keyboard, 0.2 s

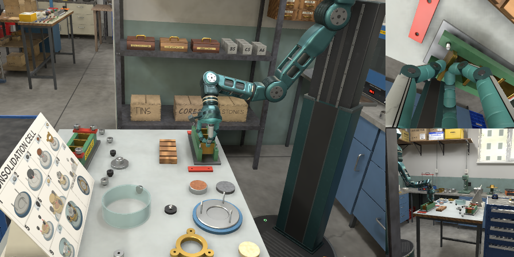R 102 615 1205, 1 100 -1, -12 1 99, 2, tips 0 -15 153, 5 3 150, -5 3 151. Base. Camera 1538, 3 42 91, 100 -7 0

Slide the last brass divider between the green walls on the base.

> f13 z35
